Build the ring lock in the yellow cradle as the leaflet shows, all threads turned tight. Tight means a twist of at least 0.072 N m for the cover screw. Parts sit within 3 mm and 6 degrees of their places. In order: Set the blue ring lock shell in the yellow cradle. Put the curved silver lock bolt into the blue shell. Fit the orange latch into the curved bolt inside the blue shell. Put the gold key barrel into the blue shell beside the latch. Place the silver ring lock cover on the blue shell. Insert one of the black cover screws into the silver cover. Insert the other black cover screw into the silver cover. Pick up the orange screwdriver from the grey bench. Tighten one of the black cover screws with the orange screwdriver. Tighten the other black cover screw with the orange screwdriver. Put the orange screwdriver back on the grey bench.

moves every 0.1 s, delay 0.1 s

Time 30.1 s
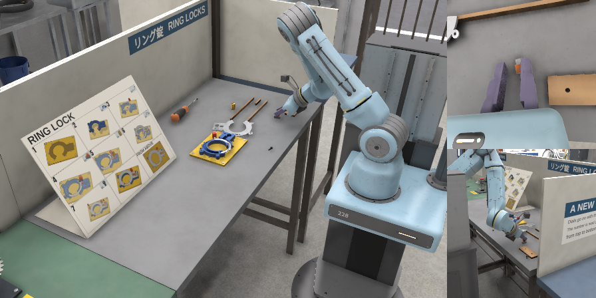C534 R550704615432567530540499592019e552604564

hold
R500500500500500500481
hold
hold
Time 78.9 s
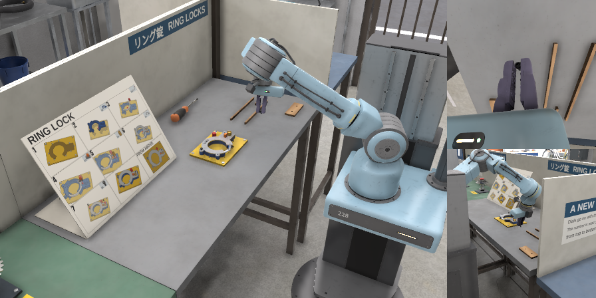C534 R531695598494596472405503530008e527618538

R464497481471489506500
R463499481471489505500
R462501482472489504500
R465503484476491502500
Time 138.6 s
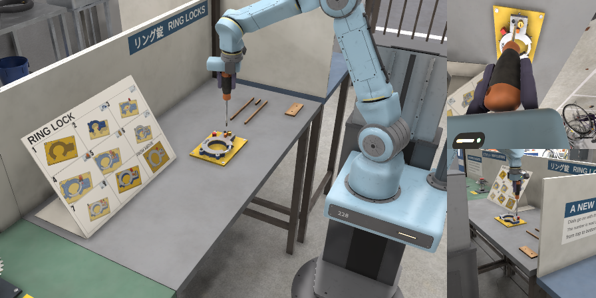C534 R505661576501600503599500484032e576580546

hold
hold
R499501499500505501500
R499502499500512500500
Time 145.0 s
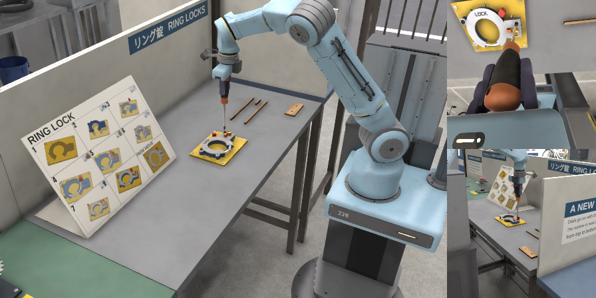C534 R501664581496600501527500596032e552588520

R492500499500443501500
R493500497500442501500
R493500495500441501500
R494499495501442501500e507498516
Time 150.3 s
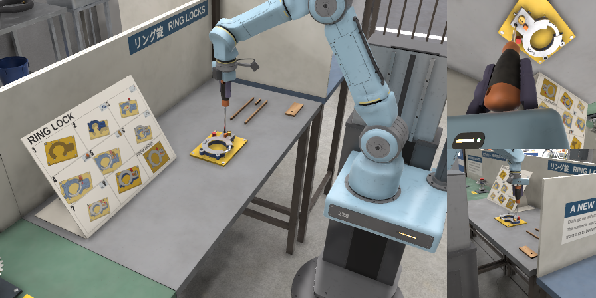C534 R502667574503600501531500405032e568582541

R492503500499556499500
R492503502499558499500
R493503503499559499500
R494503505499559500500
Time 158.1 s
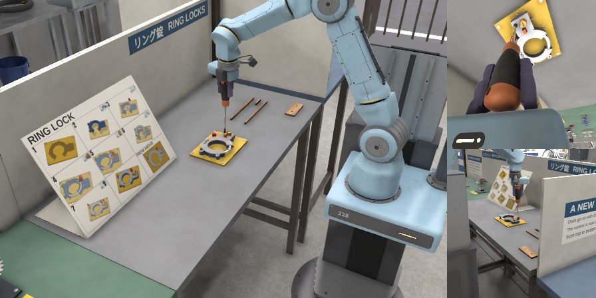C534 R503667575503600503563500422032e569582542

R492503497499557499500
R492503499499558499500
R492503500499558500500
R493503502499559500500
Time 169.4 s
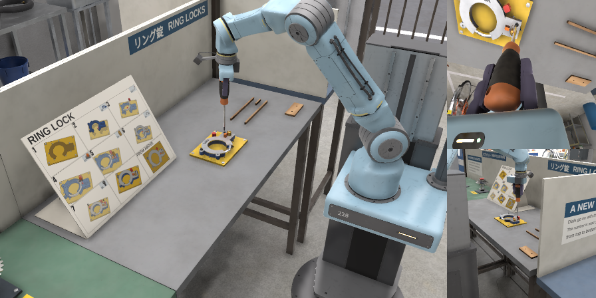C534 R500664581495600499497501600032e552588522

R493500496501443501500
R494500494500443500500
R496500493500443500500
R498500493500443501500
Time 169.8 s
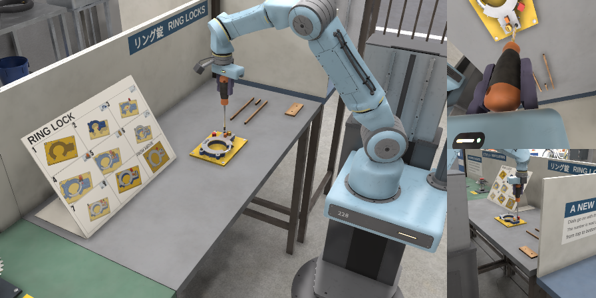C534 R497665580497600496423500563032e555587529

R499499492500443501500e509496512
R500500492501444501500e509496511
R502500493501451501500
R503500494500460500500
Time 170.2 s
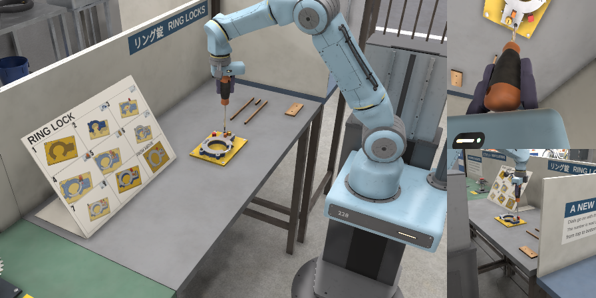C534 R496665576501600495404499474032e558585534

R502500497500472500500
R501500498500482500500
R501500499500491500500
hold
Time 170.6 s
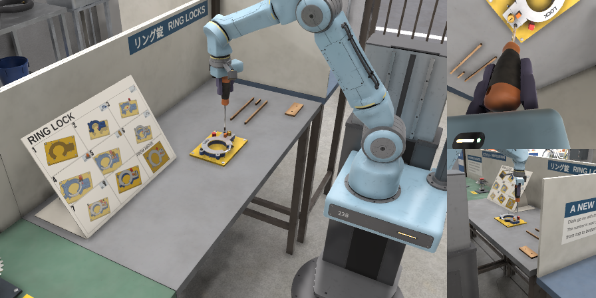C534 R497665575503600495420499440032e560585536

hold
hold
R500501501
R499503501
R499505501
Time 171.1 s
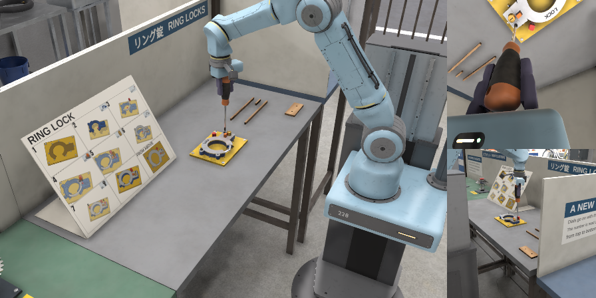C534 R497665575503600495421499439032e560585536

R500506500500501500500
R500505501500505500500
R499503501500512500500
R498503503500523500500
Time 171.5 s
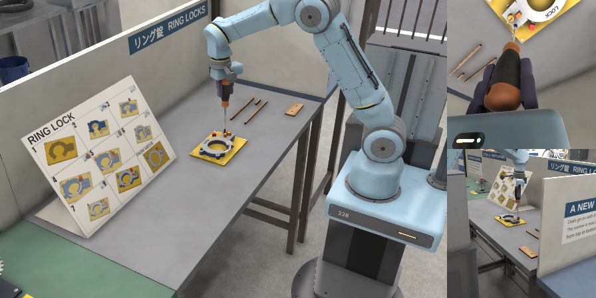C534 R497667576502600495417499444032e559585536

R498503504500532499500
R498503505500543499500
R499503507500552499500
R500503507500557499500
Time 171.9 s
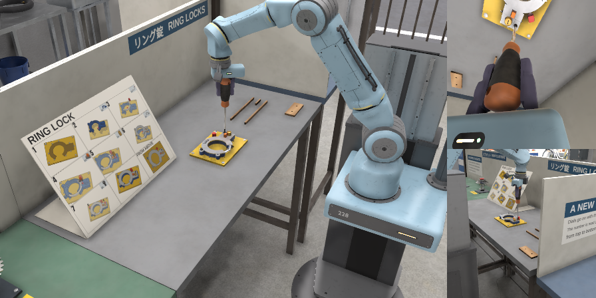C534 R496667577500600495400499494032e557586534

R501503507499557499500
R503503507500557499500e494503490
R504503506500558499500
R506503505499558499500
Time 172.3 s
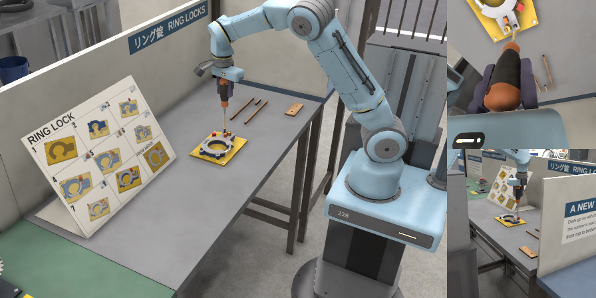C534 R497667580497600496422500563032e554587530

R506503503500556499500
R506503501500546499500
R504503500500536500500
R502503500500521500500
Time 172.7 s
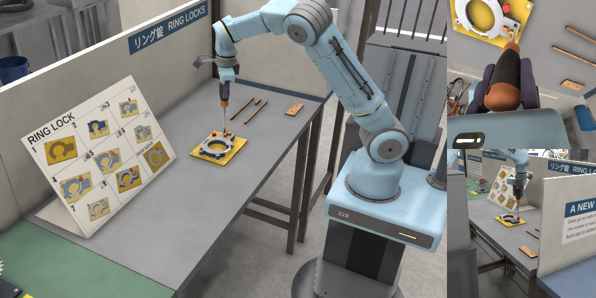C534 R499667582495600499489500599032e551589523

hold
hold
R500502500500497501500
R499500500500493501500
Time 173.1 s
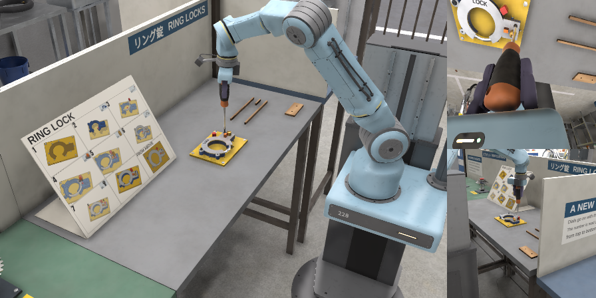C534 R500667582495600500507500600032e550589521

R499499500500494500500
R499498500
R500495500
R500493500
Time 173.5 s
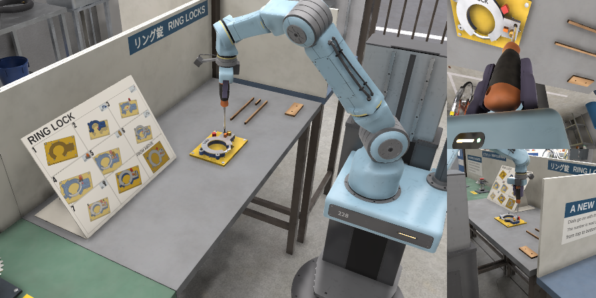C534 R500666582495600500500500600032e551589522

R500495500
R500498500
hold
hold
R500492500
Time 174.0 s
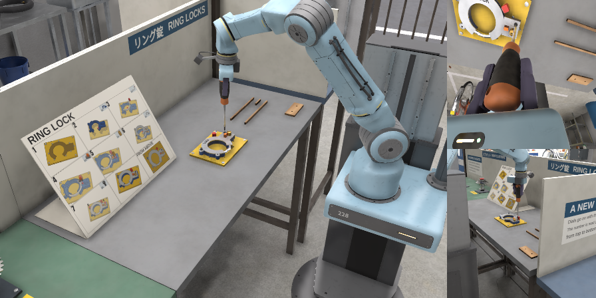C534 R500665582495600500500500600032e551588522

R500485500500498500500
R499487500500489501500
R497494500500478501500
R495498500500467500500
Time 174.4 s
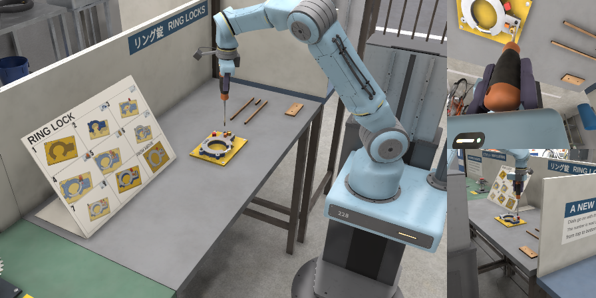C534 R500660582495600499493500600032e553587522

R494499500500460500500
R493498500500457501500
R494498500500457501500
R495498500501456500500
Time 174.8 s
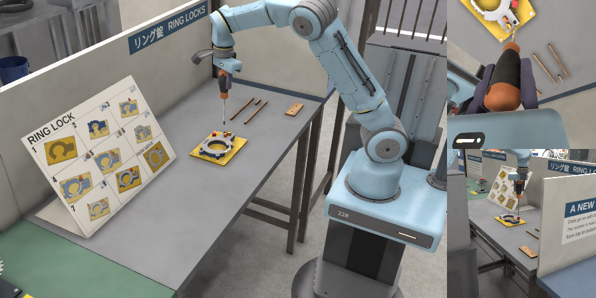C534 R497659582496600496434500575032e555587528

R495498500501456500500
R496498500500456501500
R497499502500456501500
R497499503500456501500e503501515
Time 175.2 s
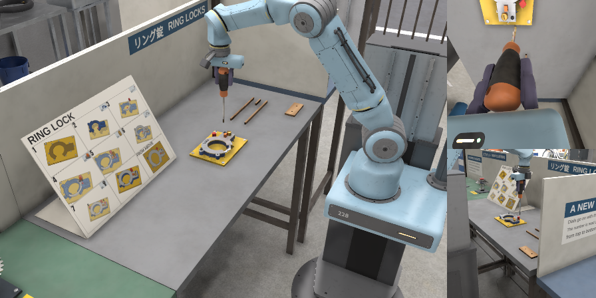C534 R495659582499600495402500519032e556587533

R497499504500456500500
R499499506500456500500
R499500506500456500500
R499500508500456500500
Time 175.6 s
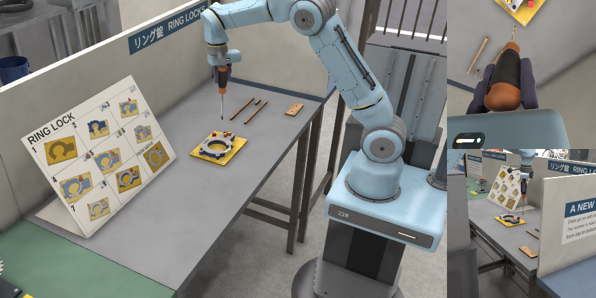C534 R494659584502600495411500454032e557588539

R498500511499456500500
R498500514499456499500
R497501515500456498500
R496502516500456498500
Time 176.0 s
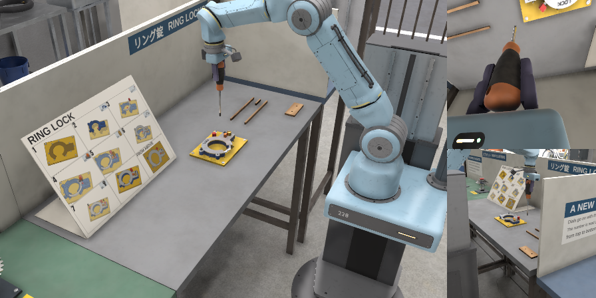C534 R493659589507600496458500409032e556590545

R494502518500456497500
R493502521500456496500
R491503521501456494500
R491506522504457493500
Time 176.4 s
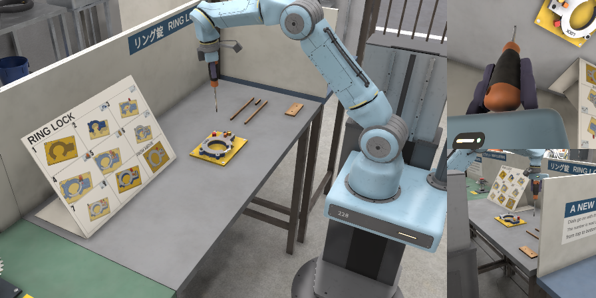C534 R490660598514599503523500403032e552596552

R489508523506457492500
R487510525509458490500
R484514527512461489500
R479521530517470488500
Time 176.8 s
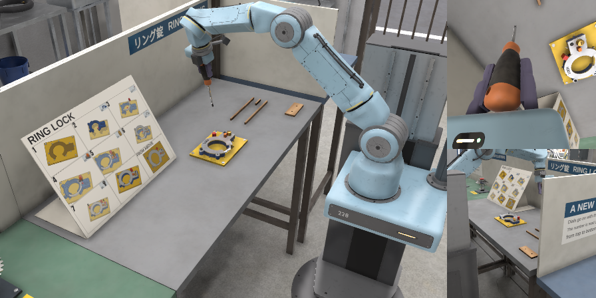C534 R485664608520595524576500435032e546603555

R476527534520482488500
R477527533517491491500
R481522530513497494500
R488515524508500497500
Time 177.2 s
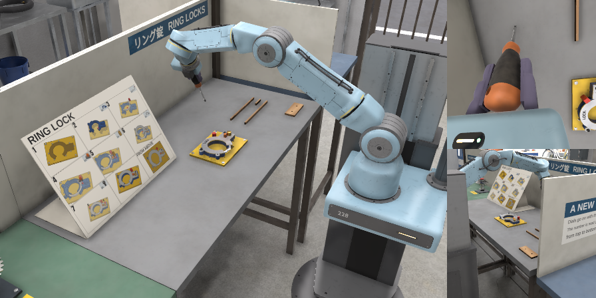C534 R476674622525582551590500456032e535617555

R492510516503500499507
R497504509
hold
R500504500
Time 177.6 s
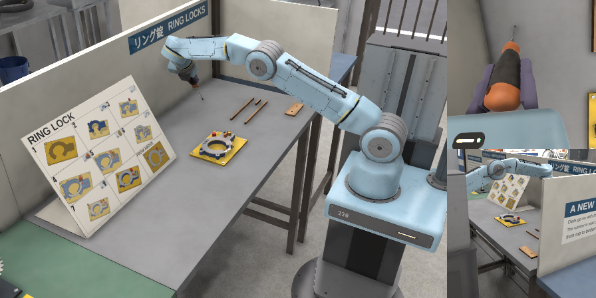C534 R473678628527579555590500456033e529629558

R499508498
R496512492
R493514486
R492517483e496503495
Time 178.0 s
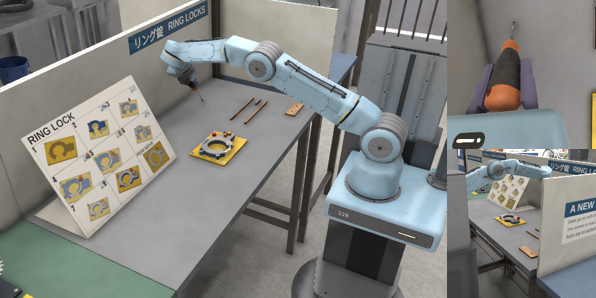C534 R472681626527579555590500456033e529630558

R491521482
R492523483
R493524485
R494525488
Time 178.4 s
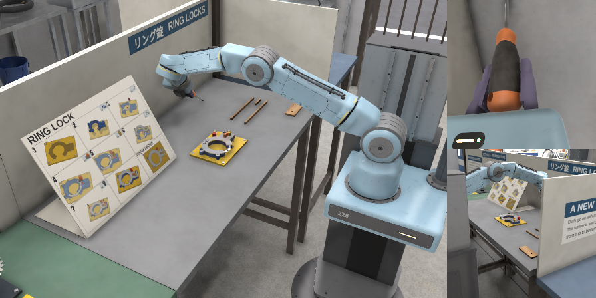C534 R468691618527579555590500456033e526632555

R494525489
R496525491
R497522494
R498518496
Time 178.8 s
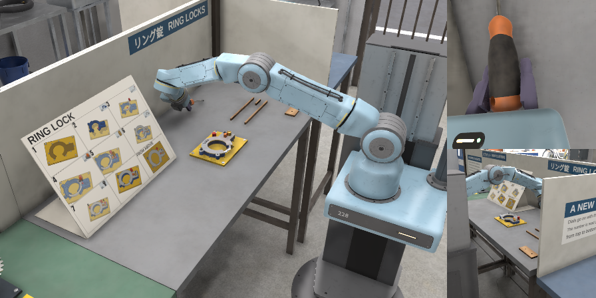C534 R466701614527579555590500456033e524636553

R498514497500500500500
R499511498
R500510499
R500507500
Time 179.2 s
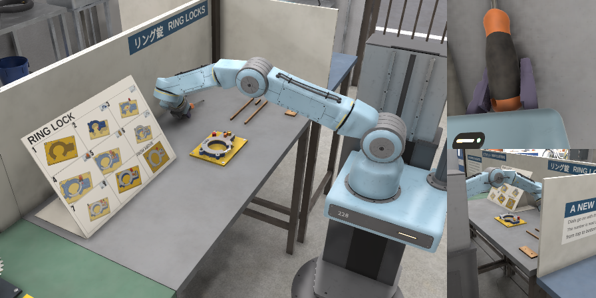C534 R466707613527579555590500456033e522640552

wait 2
R499502500
R499503500500500500510
R499504500
hold
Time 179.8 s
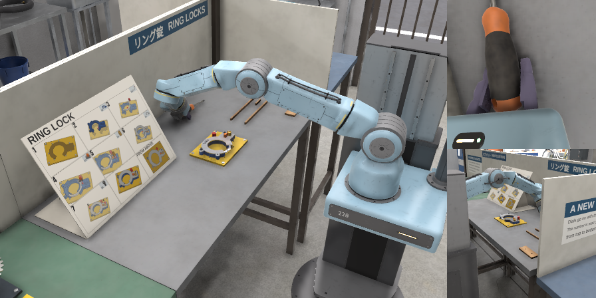C534 R466708613527579555590500456034e522641552

hold
hold
R500504500499500500491
hold
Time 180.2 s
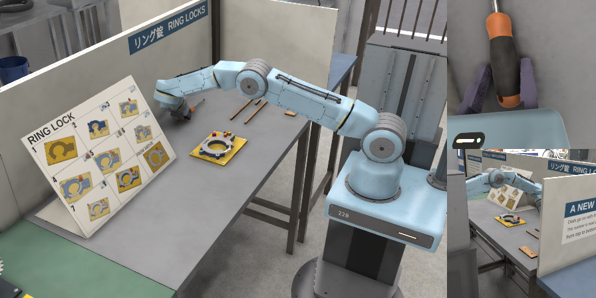C534 R466708613527579555590500456043e522641552

hold
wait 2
R499504500500500500500
hold
hold
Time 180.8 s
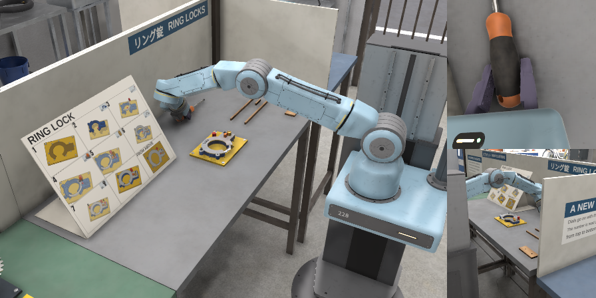C534 R466708613527579555590500456034e522641552

R500502500500500500511
R500499500
R500490499
R501480497
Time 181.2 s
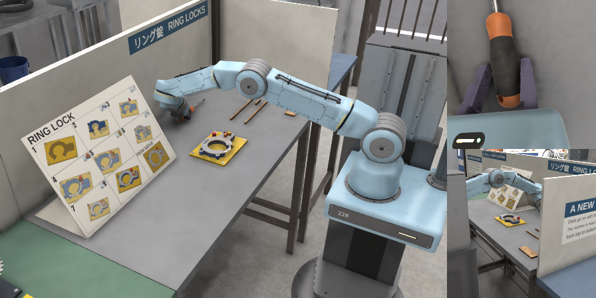C534 R466708613527579555590500456045e522641552

R506473494
R512469491
R519465487
R524465484e522452491
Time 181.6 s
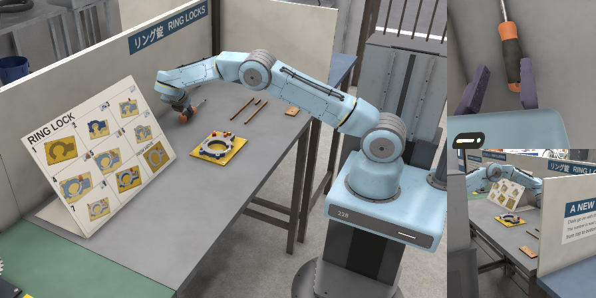C534 R467700611527579555590500456045e525631550

R524468484
R521472487
R515479489
R510486493
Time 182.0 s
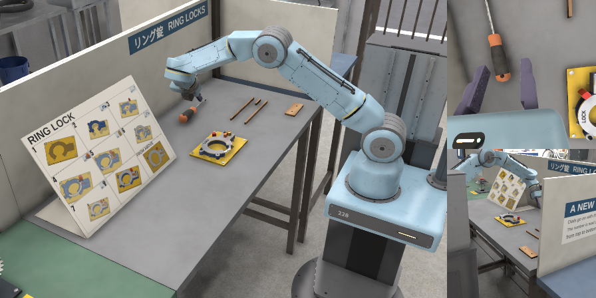C534 R477685605527579555590500456045e534612545

R505494497
hold
hold
hold
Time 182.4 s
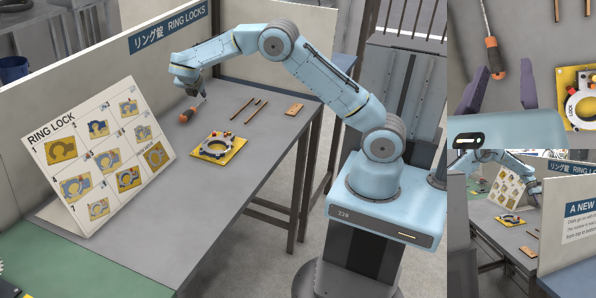C534 R481680602527579555590500455045e536608544

hold
hold
hold
hold
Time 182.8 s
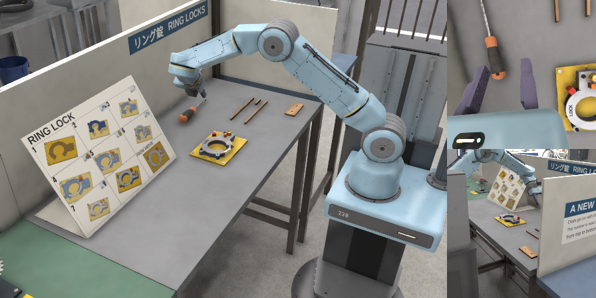C534 R481680602527579555589500455045e536608544

hold
hold
hold
hold
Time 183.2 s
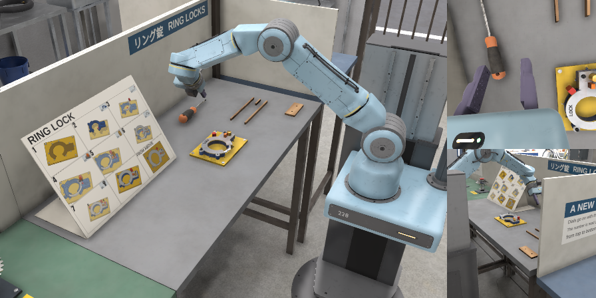C534 R481680602527579555589500455045e536608544

done
